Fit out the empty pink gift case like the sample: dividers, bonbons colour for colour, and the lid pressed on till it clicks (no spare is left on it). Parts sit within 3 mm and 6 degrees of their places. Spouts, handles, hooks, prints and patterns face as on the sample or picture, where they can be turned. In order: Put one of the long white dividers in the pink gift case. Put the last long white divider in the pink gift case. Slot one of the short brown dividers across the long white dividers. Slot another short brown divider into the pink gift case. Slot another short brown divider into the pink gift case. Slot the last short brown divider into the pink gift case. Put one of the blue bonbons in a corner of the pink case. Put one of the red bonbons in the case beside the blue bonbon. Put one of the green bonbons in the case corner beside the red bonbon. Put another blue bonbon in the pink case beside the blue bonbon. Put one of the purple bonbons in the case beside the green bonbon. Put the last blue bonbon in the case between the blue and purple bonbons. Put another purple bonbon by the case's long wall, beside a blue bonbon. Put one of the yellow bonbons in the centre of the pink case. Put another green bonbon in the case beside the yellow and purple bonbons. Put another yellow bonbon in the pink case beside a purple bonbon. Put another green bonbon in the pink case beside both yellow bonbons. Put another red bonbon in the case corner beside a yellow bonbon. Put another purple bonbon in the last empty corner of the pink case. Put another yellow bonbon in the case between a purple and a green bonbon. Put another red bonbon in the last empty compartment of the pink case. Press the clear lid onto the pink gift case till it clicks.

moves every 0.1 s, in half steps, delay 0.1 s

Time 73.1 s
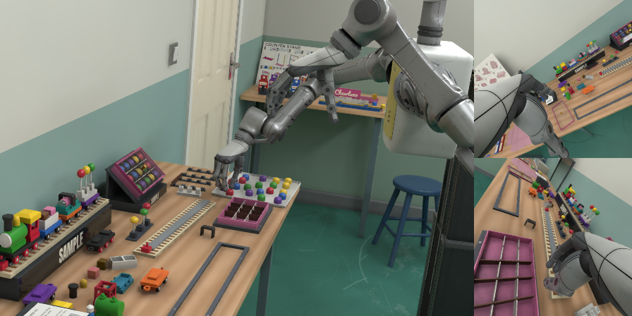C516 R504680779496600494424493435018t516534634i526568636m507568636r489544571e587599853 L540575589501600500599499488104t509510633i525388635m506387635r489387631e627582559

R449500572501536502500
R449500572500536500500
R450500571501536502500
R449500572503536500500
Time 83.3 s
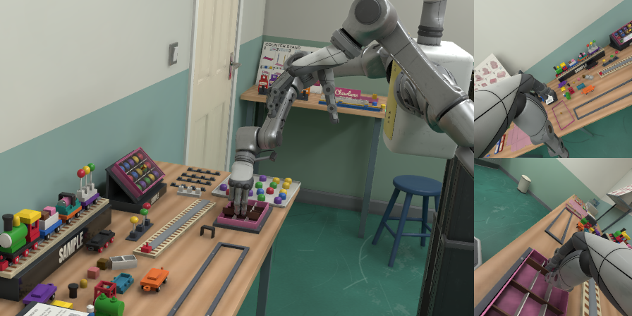C516 R518690749498600491482491402000t517543634i526556635m506555635r489546560e562591837 L540575589501600500599500488104t509510633i525388635m506387635r489387631e627582559

R501508502500500497500t497515494
R501508502t496515494
R501508502t496515494
R503510500t496515494
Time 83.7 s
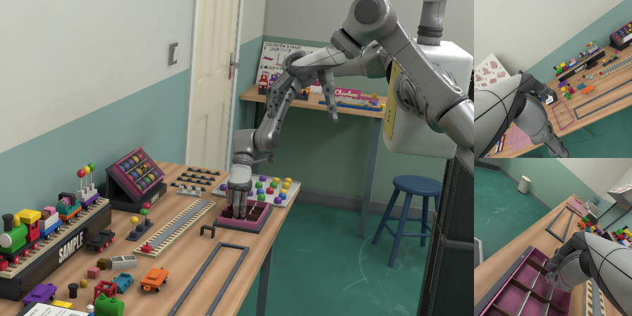C516 R518692749499600491482491402000t517543634i526556635m506555635r489546560e561592836 L540575589501600500599500488104t509510633i525388635m506387635r489387631e627582559

R503510500t496515494
R504510502t496515494
R504510502t496515494
R503508500t496515494
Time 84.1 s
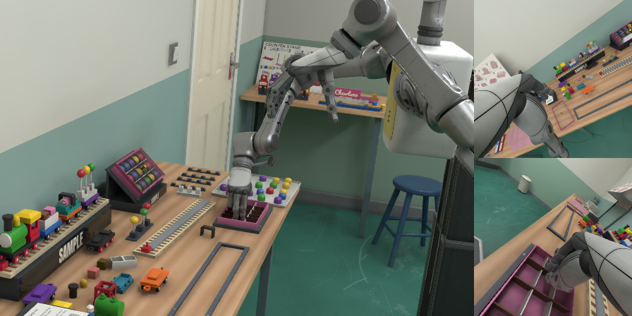C516 R518695749499600491482491402000t517542634i526556635m506555635r489546560e561594835 L540575589501600500599499488104t509510633i525388635m506387635r489387631e627582559

Rt496515494
Rt496515494
Rt496515494
Rt496515495
Rt497510497i499495498m500496498
Rt499502499i500499499m500499499
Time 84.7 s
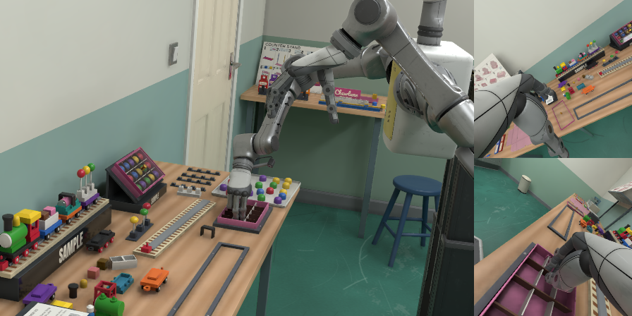C516 R518695748499600491482491402000t517542634i526556635m506555635r489546560e561594835 L540575589501600500599500488104t509510633i525388635m506387635r489387631e627582559

Rt500500499i500501500m500501500
Rt500499500
Ri500501500m500501500
Rt500499500i500501500m500501500
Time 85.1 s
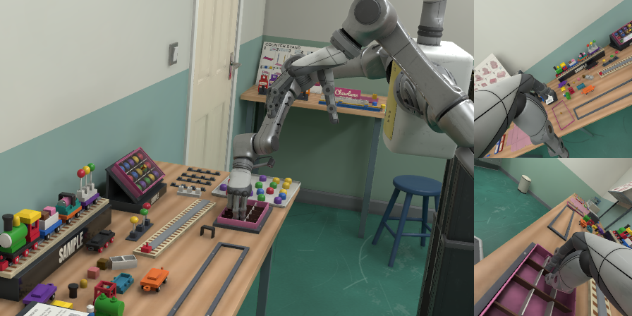C516 R518695748499600491482491402000t517540634i526557635m506557635r489546560e561594835 L540575589501600500599499488104t509510633i525388635m506387635r489387631e627582559

Rt500497500i500504500m500504500
Rt499494500i500507500m500508500r500499504
Rt499495500r500499506
Rt500498500r500499506
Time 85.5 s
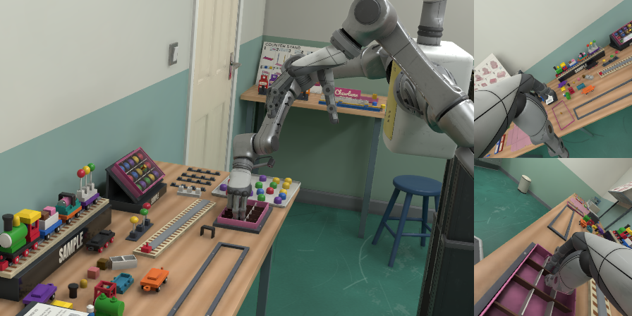C516 R518695748499600491482491402010t516536634i526562635m507562635r489545563e561594835 L540575589501600500599499488104t509510633i525388635m506387635r489387631e627582559

R504494502r500499506
R504482502r500499505
R501466502
R501450502
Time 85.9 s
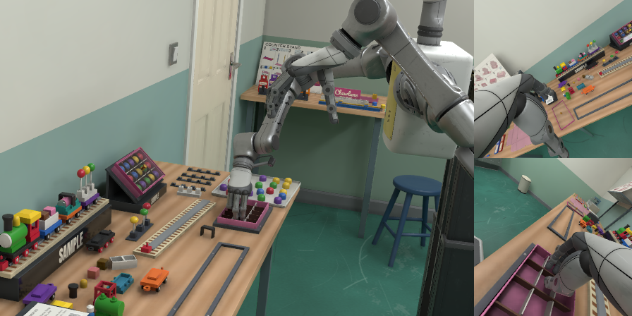C516 R518693749499600491482491402013t516535634i526565635m507565635r489544570e561592836 L540575589501600500599499488104t509510633i525388635m506387635r489387631e627582559

R503444500
R503454500e495464507
R503468500e493472501
Re497488500
